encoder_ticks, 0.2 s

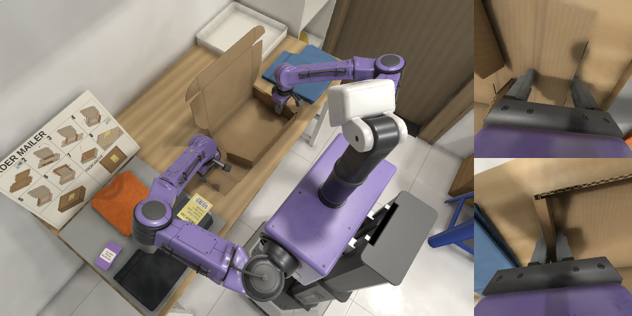R joints 80 82 84 115 -72 -91 62, 422 -373 795, 1 -2 -100, 1 100 -2, 17. L joints 99 19 61 96 -63 -71 93, 463 29 774, 0 -5 -100, 0 100 -5, 73. Torso joints 684. Base. Camera 50 340 1867, 30 -34 -89, -77 -64 -1
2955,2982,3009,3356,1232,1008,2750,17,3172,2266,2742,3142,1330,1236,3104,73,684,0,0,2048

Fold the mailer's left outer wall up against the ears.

2946,2976,3003,3345,1230,1026,2736,0,3177,2261,2752,3140,1341,1240,3101,70,683,0,0,2048
